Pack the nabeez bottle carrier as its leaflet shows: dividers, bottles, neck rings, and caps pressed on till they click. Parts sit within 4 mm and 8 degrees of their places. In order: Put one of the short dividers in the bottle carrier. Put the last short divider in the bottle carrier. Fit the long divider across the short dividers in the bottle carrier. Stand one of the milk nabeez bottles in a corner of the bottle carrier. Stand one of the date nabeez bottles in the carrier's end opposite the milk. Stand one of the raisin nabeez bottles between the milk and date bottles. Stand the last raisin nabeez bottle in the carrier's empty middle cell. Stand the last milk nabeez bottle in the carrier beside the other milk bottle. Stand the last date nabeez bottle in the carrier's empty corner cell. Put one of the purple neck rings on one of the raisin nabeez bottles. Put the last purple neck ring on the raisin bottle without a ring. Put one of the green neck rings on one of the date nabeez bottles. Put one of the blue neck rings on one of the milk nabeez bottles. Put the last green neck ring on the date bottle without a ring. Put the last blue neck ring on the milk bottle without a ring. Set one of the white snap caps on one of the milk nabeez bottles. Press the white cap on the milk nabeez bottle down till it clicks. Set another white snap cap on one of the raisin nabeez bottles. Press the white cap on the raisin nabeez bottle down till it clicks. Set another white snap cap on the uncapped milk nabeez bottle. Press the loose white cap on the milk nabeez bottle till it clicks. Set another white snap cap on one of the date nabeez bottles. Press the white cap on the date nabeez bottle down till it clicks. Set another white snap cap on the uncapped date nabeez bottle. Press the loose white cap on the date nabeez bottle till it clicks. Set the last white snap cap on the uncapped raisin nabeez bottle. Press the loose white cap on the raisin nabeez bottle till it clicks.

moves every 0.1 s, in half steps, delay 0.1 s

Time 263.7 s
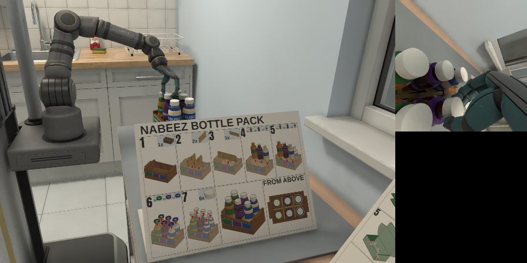C523 R475592553490594466589494456028t513517605i518558606m504557606e383529555

hold
R499506498
hold
hold
Rt502516496i499489497
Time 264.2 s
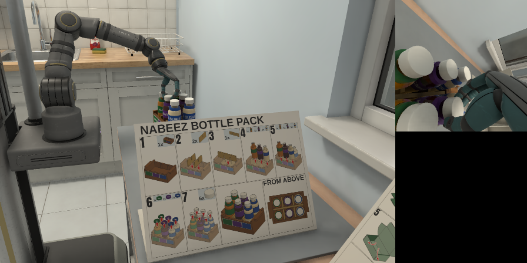C523 R475594553490594466589494456028t513517604i518558606m504557606e383530555

Rt502518496i499488497m500493498
Rt501515497i499490498m500494498
Rt500505499i500497499m500498499
Rt500499500i500501500m500501500
Rt500498500i500501500m500501500
Rt500498500i500502500m500502500
Rt500498500i500502500m500503500
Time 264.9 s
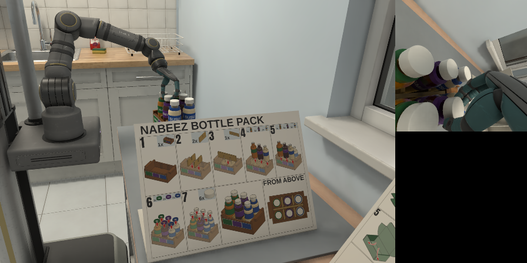C523 R475594553490594466589494456032t513515604i518560606m503559606e383530555

Rt500495500i500507500m500507500
Rm500508500
Rt500498500
Rm500503499
R502496499t500501500m500500499
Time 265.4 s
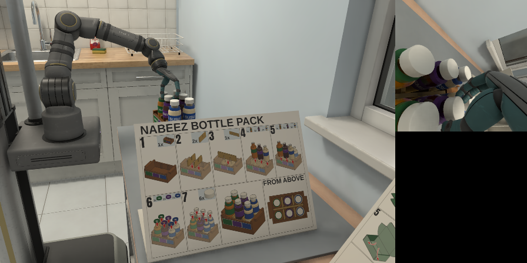C523 R475594553490594466589494456042t513511604i518566606m503566606e383530555

R501476497502502499500
R501456497504508499500
R501452496508520497500
R498464494511534496500
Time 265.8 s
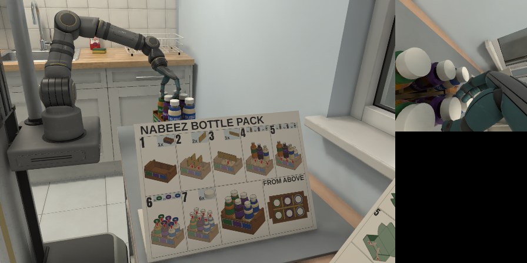C523 R475592553490594467589494455042t513512604i518567606m503567605e383529555

R498486494513540496500
R498500494511538494500
R499506496508526497500
hold
